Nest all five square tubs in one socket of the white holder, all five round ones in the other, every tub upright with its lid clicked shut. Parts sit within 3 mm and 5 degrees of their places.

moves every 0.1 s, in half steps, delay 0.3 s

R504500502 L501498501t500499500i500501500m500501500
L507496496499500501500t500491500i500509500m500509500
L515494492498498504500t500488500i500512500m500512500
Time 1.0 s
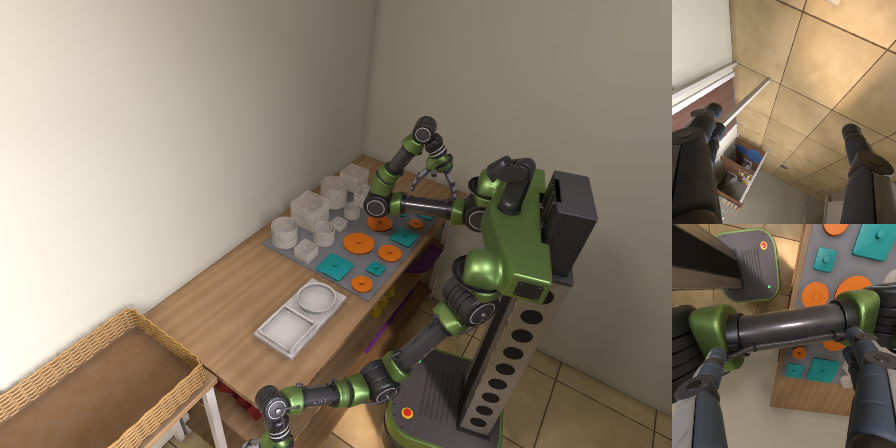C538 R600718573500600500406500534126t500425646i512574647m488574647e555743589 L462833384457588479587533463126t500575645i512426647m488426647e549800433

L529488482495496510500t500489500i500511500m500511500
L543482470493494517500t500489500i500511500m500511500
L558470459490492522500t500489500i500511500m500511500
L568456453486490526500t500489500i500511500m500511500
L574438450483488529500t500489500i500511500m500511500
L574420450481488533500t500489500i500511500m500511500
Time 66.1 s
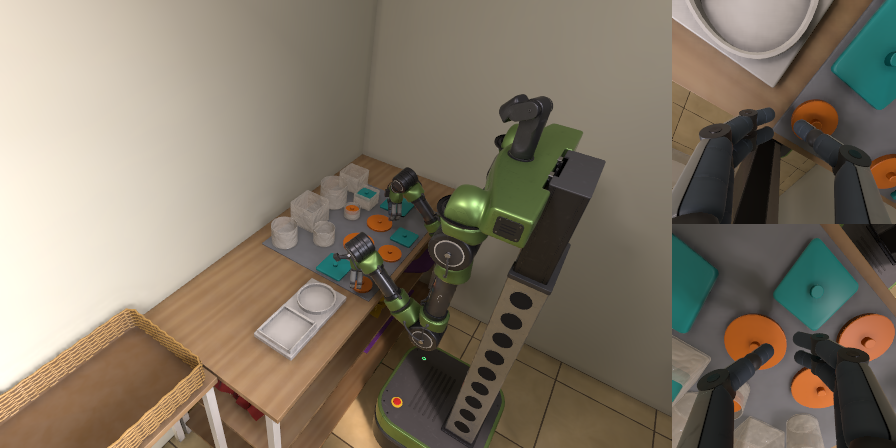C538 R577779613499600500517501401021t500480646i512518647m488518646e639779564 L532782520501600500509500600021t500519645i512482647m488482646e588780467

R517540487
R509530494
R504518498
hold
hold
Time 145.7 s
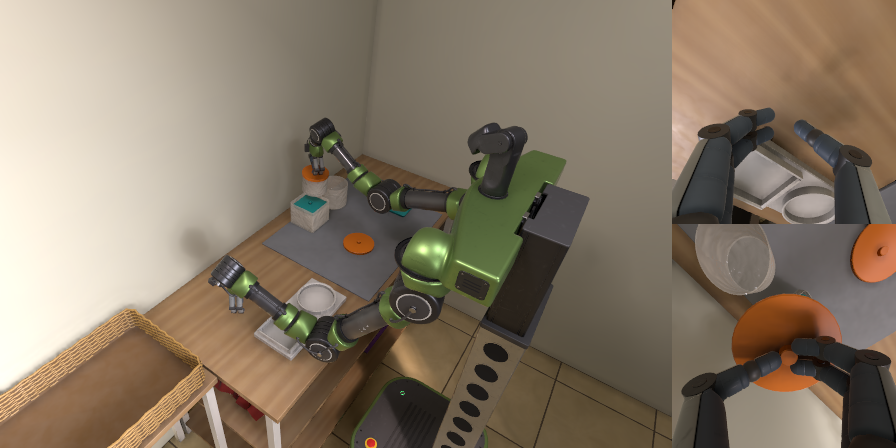C538 R494744641500600500533500406008t500489627i512516630m488513630e559723570 L434782490500600500500500600021t500520645i512482646m488482646e507762442

R543514558t500504498i500493496
R530512535
R515508517
hold
hold
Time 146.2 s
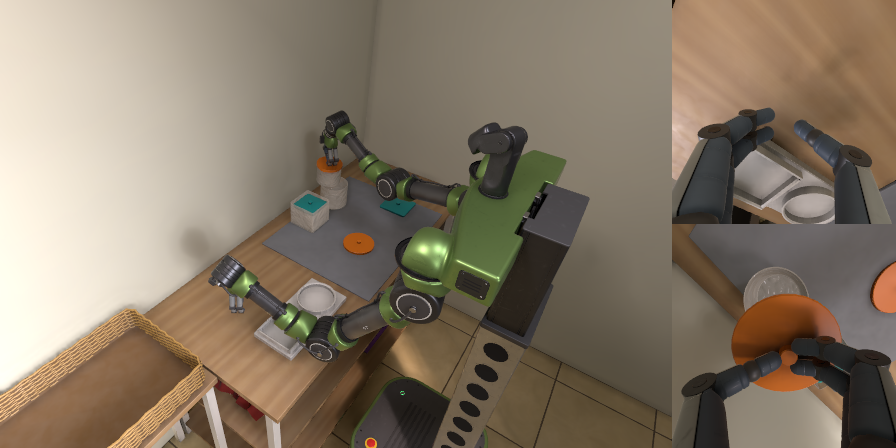C538 R508746662500600500533500406008t500489627i512516630m488513630e567717581 L435782490500600500500500600021t500520645i512482646m488482646e507762442

hold
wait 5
R500496493
hold
R500496493
hold
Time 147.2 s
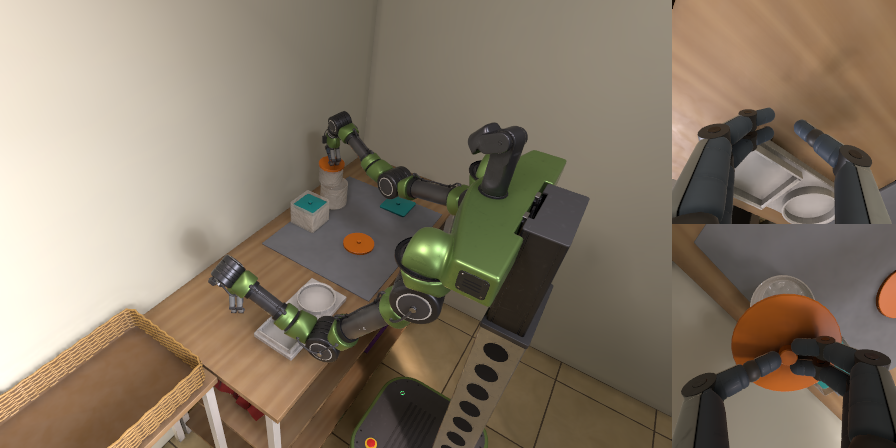C538 R509747664500600500533501406008t500489628i512516630m488513630e567717582 L435782490500600500500500600021t500520645i512482646m488482646e507762442

hold
hold
R507494500498498499500
R514490504497498498500
R521492511494500498500
R525500513492500497500
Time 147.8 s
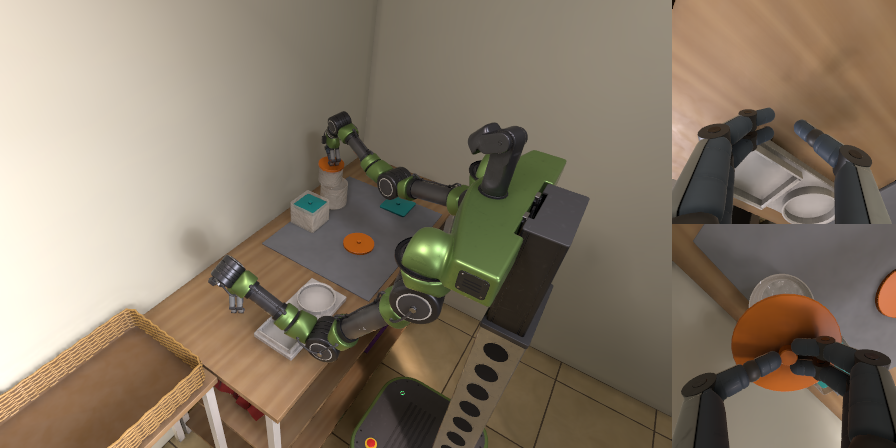C538 R509747663500600500533501406008t500489628i512516630m488513630e567717581 L435782490500600500500500600021t500520645i512482646m488482646e507762442

R521522511
R516544508497500498500
R510568504
R506582499
R502592497
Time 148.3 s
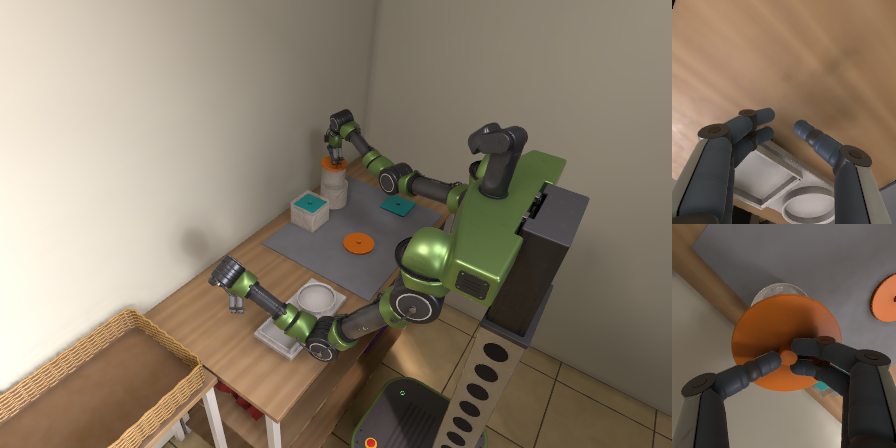C538 R513749665501600496534496406008t500489628i512516630m488513630e569714584 L435782490500600500500500600021t500520645i512482646m488482646e507762442

R502594497
R502588497
R502576497
R502556497
R503540495
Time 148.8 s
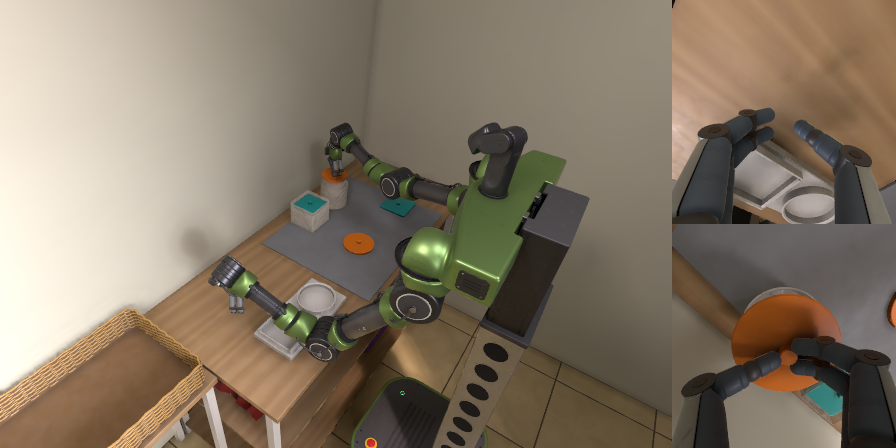C538 R513767666502600496534495406008t500489628i512516630m488513630e570720582 L435782490500600500500500600021t500520645i512482646m488482646e507762442

R502522497
R502512497
R502502497
hold
hold
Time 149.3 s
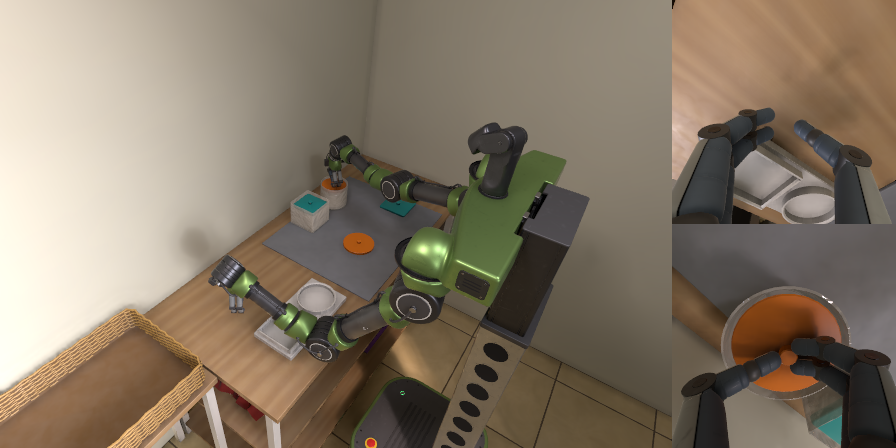C538 R513778666502600496534495406008t500489628i512516630m488513630e570721582 L435782490500600500500500600021t500520645i512482646m488482646e507762442

Rt500504499
hold
Rt500502500i500496498m500497499 L504498490500498500500
Rt500500499i500499500m500499500 L510498478500494500500
Rt500498500i500502500m500502500 L518498452500486500500
Rt500497500i500503500m500503500 L529500424500476500500
R502496497t500496500i500505500m500504500 L540500400500468500500
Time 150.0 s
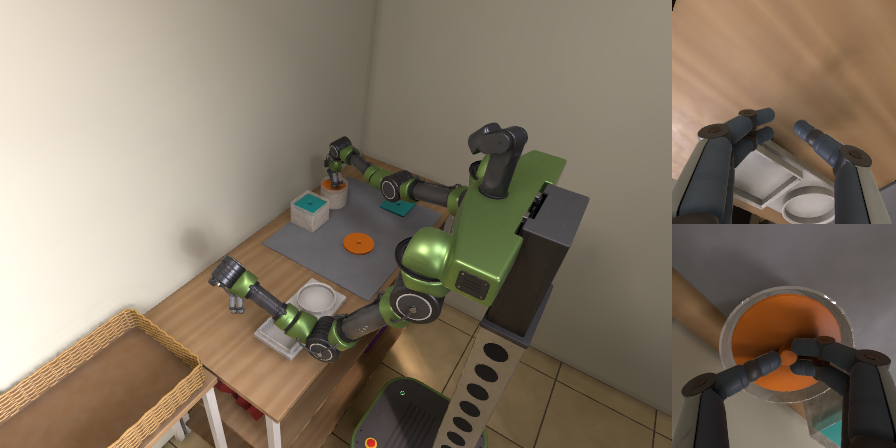C538 R513778666502600496534496406008t500489628i512516630m488513631e570721582 L435782490500600500500500600021t500520645i512482646m488482646e507762442

R502494497 L545500389500460500500
R502486497t500497500i500501500 L545500389500456500500
R503476495t500497501i500499500m500502500 L543500392500452500500
R508460495500502500500t500497501 L539500397500452500500
R512446496 L540498400498452499500
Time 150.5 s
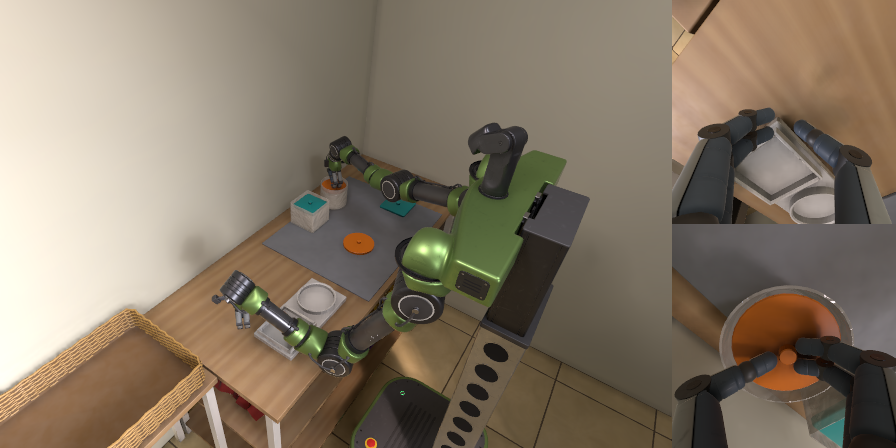C538 R513778666502600496534495406017t500484628i512520631m488517631e570720582 L441782473500600500480500598021t500520645i512482646m488482646e516769435

R528442497500508500500t500498501 L539498402498452499500
R551452494500518500500 L539500402498452499500
R577470494501528498500 L539500397500452500500
R597488493501538498500 L543500392500452500500
R604502493501542498500 L545498389500454500500
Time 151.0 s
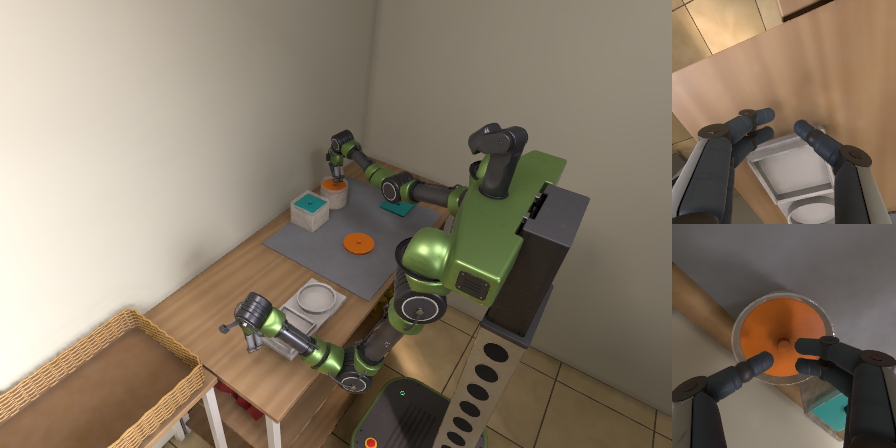C538 R516769666502600496531496405020t500481629i512519631m488518631e571722582 L449782452500600500448500585021t500520645i512482646m488482646e528775426

R600510492501546498500 L546500387498456499500
R596516495501548498500 L541500398498464499500
R590518493501548498500 L532500421498474499500
R587522494501548498500 L520500446498484499500
R584524494501548498500 L511500471
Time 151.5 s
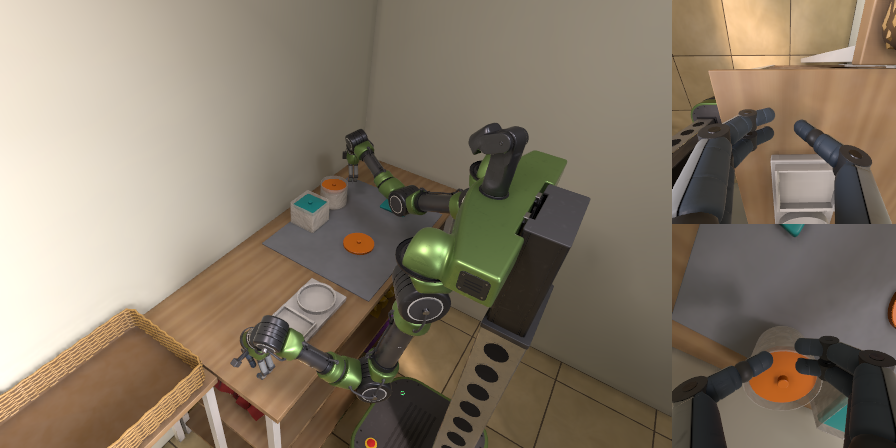C538 R537768665501600497501497400021t500481629i512519631m488518631e580737579 L459782427500600501421499561021t500520645i512482646m488482646e542779420

R581524495501548498500
R581524495501548498500
R581522495501548498500
R584522494501548498500
R587524494503548499500
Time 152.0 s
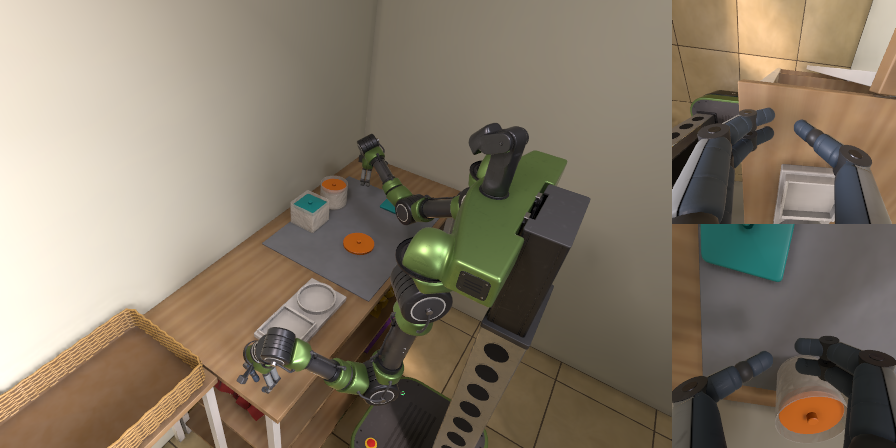C538 R552773664500600498470498405021t500481629i512519631m488518631e586743577 L461782421500600500417500556021t500520645i512482646m488482646e544779420

R590526493503548499500
R596528495501548498500
R601530493500548500500
R601536493500544500500
R594542494500538500500
